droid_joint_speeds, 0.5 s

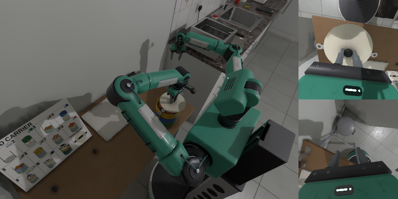R joints 101 66 -97 86 -86 93 -113, 607 -501 180, 1 1 -100, -73 -68 -1, 55. L joints 119 3 -98 113 -65 74 102, 356 -103 223, 0 1 -100, 4 100 1, 27. Torso joints 577. Base. Camera 93 538 1034, 36 -52 -78, -76 -65 8

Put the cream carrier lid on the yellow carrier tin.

[0.00, 0.00, 0.00, 0.00, 0.00, 0.00, 0.00, 0.50, -0.03, -0.04, -0.04, -0.01, -0.05, -0.04, 0.02, 1.00, 0.000, 0.000, 0.000, 0.000]
